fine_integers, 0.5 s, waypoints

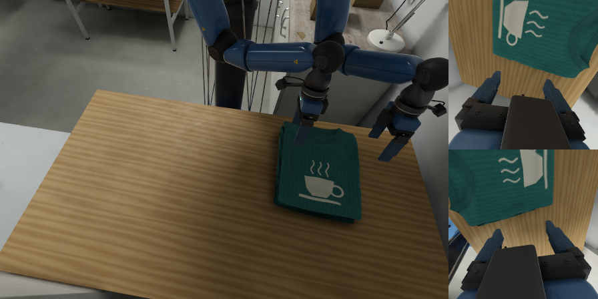R 465 106 213, 26 -9 -96, 91 -31 27, 92. L 543 334 213, 25 -8 -96, -92 30 -26, 92. Base. Camera 836 -190 787, -50 10 -86, 13 99 3
46465,10624,21307,23646,16949,2315,9164,54333,33434,21299,-17377,24016,-3202,9177,0,0,0

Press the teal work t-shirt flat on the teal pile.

46856,10772,21858,23620,16933,2384,9164,54563,32977,21835,-17371,23985,-3414,9177,4,-5,-4
